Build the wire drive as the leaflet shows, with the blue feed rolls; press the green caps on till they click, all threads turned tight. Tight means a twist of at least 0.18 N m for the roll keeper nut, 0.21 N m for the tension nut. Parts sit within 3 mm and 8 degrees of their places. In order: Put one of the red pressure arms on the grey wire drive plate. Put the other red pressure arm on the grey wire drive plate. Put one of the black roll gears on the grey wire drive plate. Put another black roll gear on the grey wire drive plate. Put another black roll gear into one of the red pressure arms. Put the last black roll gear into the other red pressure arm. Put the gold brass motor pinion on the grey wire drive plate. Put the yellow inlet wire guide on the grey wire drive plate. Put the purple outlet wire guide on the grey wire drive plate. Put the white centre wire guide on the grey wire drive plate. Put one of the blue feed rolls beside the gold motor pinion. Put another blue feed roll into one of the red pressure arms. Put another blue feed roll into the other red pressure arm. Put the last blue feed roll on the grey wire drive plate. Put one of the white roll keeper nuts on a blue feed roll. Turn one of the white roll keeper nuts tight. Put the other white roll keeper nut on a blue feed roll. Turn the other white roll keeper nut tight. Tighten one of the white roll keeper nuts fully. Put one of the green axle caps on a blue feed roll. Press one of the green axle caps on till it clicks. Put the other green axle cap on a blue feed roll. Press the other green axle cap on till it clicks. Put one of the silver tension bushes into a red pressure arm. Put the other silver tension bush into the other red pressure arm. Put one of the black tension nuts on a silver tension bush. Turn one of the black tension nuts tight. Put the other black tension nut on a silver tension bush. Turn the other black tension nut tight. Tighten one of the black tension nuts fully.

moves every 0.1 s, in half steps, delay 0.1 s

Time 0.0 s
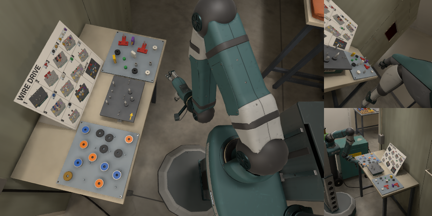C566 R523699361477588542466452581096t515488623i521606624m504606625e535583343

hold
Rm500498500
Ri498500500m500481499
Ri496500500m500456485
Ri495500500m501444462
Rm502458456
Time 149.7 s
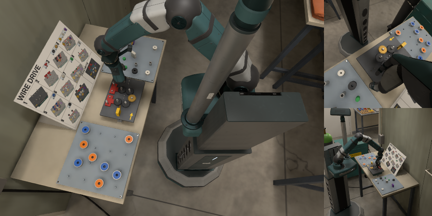C566 R465712387512581558502558418014t515527625i515567625m506544574e520596362

R505504542506532513500
R504504543507532515500
R504504543507532515500
R504504543504532515500
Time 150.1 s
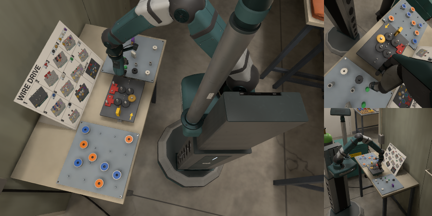C566 R467713397518580557476560424014t515527625i515567625m506544574e522595367

R504504543504532515500
R504504543504532515500
R505504545504532515500
R505504545505532516500
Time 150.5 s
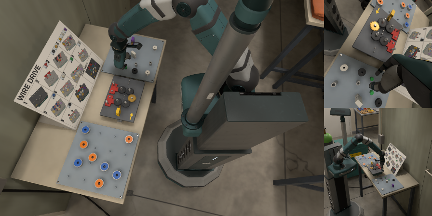C566 R467714405523580555454559433014t515527625i515567625m506544574e525594371

R505504545505532516500
R506504546502532516500
R506506546502530516500
R505506542502528516500
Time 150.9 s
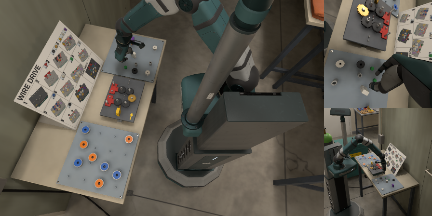C566 R468715416527582550430553452014t515527625i515567625m506544574e527594376

R503502526503518510500
R502500509
hold
R500500500500500500500
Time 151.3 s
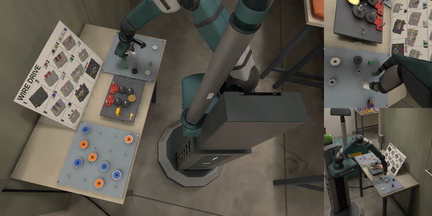C566 R469715421528583548422549460014t515527625i515567625m506544574e528594378

hold
R502500503500502500500
R503502520501514507500
R504504537501526514500
R506506546501530517500
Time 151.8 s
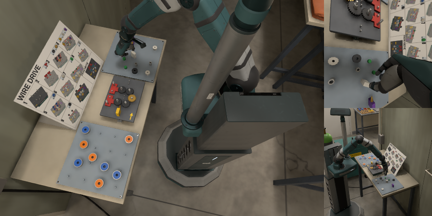C566 R469716424528584547418546466014t515527625i515567625m506544574e529594379

R506504546502530519500
R506504546502530519500
R507504548502530519500
R507506548503530520500
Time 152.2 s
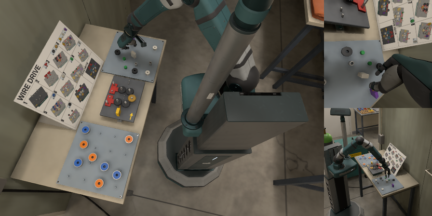C566 R470717433527587541407534488014t515527625i515567625m506544574e530595383

R507506548502530522500
R507506548501530520500
R509506549501528520500
R509506549502528522500
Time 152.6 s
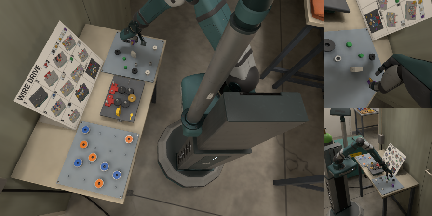C566 R471719444522591536403520511014t515527625i515567625m506544574e532597388

R509506547502528522500
R509506547502528522500
R508504542502524522500
R506502526502514512500
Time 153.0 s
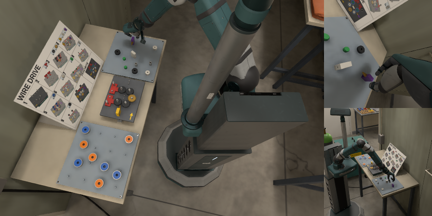C566 R473720454514594532405504531014t515527625i515567625m506544574e533600392

R503502508
R503500500501500502500
hold
R500500500500500500500
